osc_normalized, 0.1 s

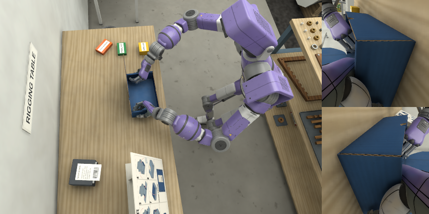R 648 -111 889, 77 -6 -64, 4 100 -4, 9, tips 15 33 124, 21 57 124, 5 57 126, -12 58 121. L 641 119 895, 76 9 -64, -7 100 5, 9, tips 15 -32 124, 21 -57 124, 4 -57 125, -13 -57 121. Base. Camera 647 597 2108, -10 -38 -92, -99 12 6

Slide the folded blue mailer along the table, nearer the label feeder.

[-0.007, 0.001, 0.047, -0.001, 0.047, 0.000, 0.60, 0.000, -0.014, 0.000, 0.000, 0.020, 0.003, 0.000, 0.020, 0.000, 0.000, 0.014, 0.000, -0.031, 0.003, 0.109, -0.006, 0.157, 0.002, 0.70, 0.001, 0.022, -0.006, 0.000, -0.024, 0.000, 0.000, -0.031, 0.000, 0.000, -0.027, 0.000, 0.000, 0.000, 0.000]
